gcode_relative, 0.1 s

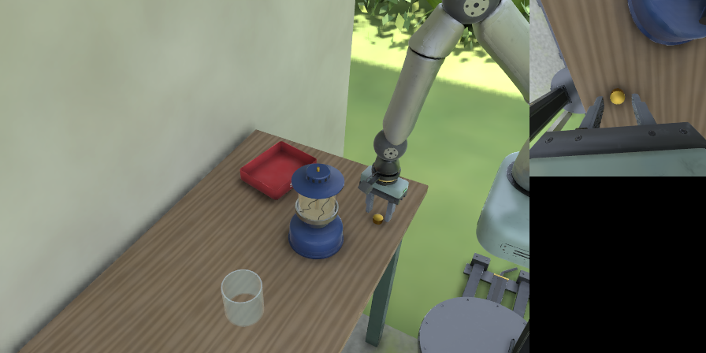R 374 158 35, 1 1 -100, 99 -13 1, 46. Base. Camera 117 1059 940, 43 -63 -65, -85 -53 -5

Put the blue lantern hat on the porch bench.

G91 G1 X3.3 Y4.4 Z14.4 A1.8 B-1.2 C-2.5 S78.0
